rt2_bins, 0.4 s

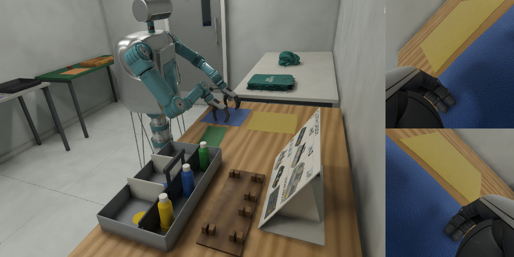R 403 -2 18, 2 -1 -100, 97 -25 3, 49, tips 15 15 125, 21 78 125, 4 78 125. L 450 188 18, 2 -1 -100, -97 24 -2, 49, tips 15 -15 125, 21 -79 125, 4 -78 125. Base. Camera 610 -1400 678, -24 86 -45, 97 22 -9

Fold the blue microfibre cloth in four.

0 128 128 123 128 128 128 126 128 128 128 128 128 128 128 128 128 128 128 123 128 128 128 127 128 128 128 128 128 128 128 128 128 128 128 128
